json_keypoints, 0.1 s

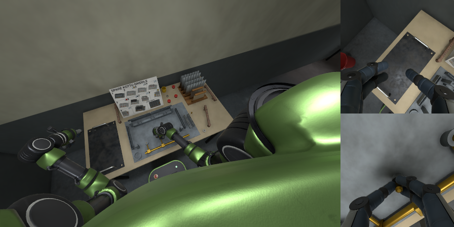R 401 -57 46, -2 -1 -100, -59 -81 2, 2, tips 0 -11 146, 12 6 146, -12 11 147. L 481 414 356, 32 30 -90, 57 -82 -6, 30, tips 0 24 146, 12 -23 147, -12 -23 147. Base. Camera 93 -24 1003, 44 -19 -88, -39 -92 0
{"right": {"points": [403.2, -55.5, 165.7, 407.6, -47.9, 45.5, 394.5, -65.7, 45.9], "thumb": [0.0, -10.7, 145.8], "index": [11.5, 6.1, 146.0], "middle": [-11.5, 10.9, 146.9]}, "left": {"points": [442.3, 378.4, 464.0, 495.3, 393.8, 354.6, 466.6, 434.6, 357.8], "thumb": [0.0, 23.8, 145.5], "index": [11.5, -23.3, 146.7], "middle": [-11.5, -23.3, 146.7]}, "base": [0.0, 0.0, 0.000]}

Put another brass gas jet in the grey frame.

{"right": {"points": [403.0, -56.0, 166.4, 410.0, -49.3, 46.3, 394.1, -63.8, 46.5], "thumb": [0.0, -10.7, 144.8], "index": [11.5, 5.1, 146.0], "middle": [-11.5, 11.9, 146.9]}, "left": {"points": [442.6, 378.2, 464.0, 495.5, 393.7, 354.5, 466.8, 434.5, 357.8], "thumb": [0.0, 23.9, 145.2], "index": [11.5, -23.3, 146.2], "middle": [-11.5, -23.3, 146.2]}}
